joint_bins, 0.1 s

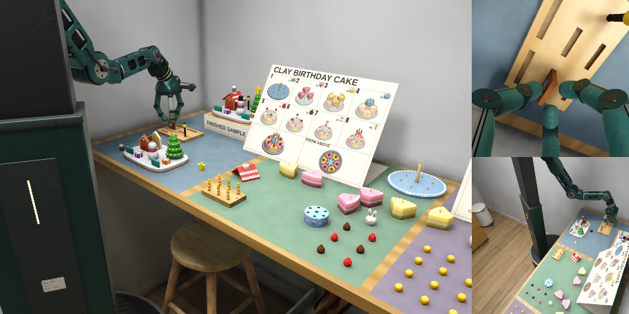R joints 43 26 70 -13 -58 -160, 437 -363 56, -1 0 -100, -49 87 0, 22, tips 0 -19 153, 17 10 153, -17 10 152. Torso joints 735. Base. Camera -928 -189 498, 87 -27 -41, -30 -95 0

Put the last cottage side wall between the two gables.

128 128 126 128 130 129 38 128 128 128 128 128 128 128 128 128 128 128 128 128
